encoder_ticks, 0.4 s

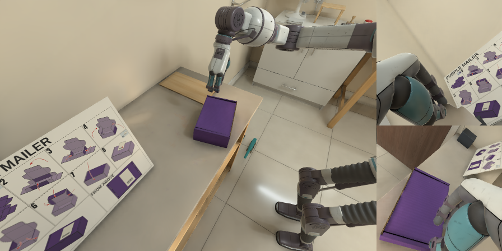R joints 89 42 -52 103 84 -86 -26, 698 -130 955, -3 -16 -99, 20 97 -16, 24, tips 22 35 153, 30 80 154, 6 81 154. L joints 21 48 26 100 96 -25 -49, 725 624 984, 81 -6 -59, -57 16 -80, 0, tips 21 -49 152, 30 -64 154, 6 -65 154. Torso joints 416. Base. Camera 641 544 1416, 18 -65 -74, -96 -29 2
3059,2528,1459,3224,3005,1075,1749,24,22,35,153,30,80,154,6,81,154,2290,2597,2341,3185,3143,1768,1487,0,21,-49,152,30,-64,154,6,-65,154,416,0,0,2048

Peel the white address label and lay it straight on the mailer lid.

3059,2528,1458,3224,3005,1075,1749,24,22,35,153,30,80,154,6,80,154,2292,2606,2311,3325,2710,1716,1938,0,23,-59,148,29,-57,151,6,-62,153,417,0,0,2048
